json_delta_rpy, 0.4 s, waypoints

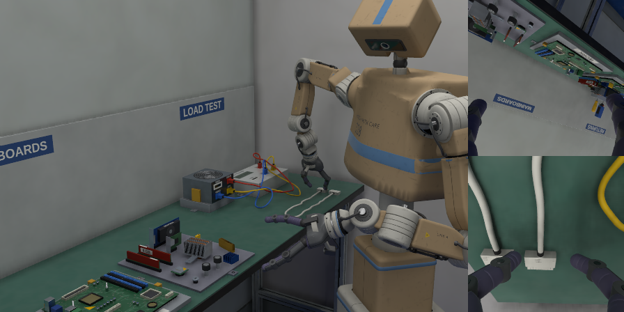R 16 -624 33, -31 -27 -91, 67 -74 -1, 53, tips 0 -35 146, 0 34 146. L 441 215 188, 83 -43 -35, 27 87 -42, 126, tips 0 75 146, 0 -74 147. Base. Camera 725 1308 689, -18 -95 -25, -98 19 -2

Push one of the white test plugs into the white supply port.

{"right": {"position": {"x": -0.3, "y": -2.2, "z": -15.9}, "rotation": {"roll": 0.3, "pitch": -0.3, "yaw": 0.1}, "thumb": {"thumb_x": 0.0, "thumb_y": -0.1, "thumb_z": 0.0}, "index": {"index_x": 0.0, "index_y": 0.1, "index_z": -0.1}}, "left": {"position": {"x": -0.1, "y": 0.0, "z": 0.1}, "rotation": {"roll": -0.1, "pitch": 0.0, "yaw": 0.0}}}
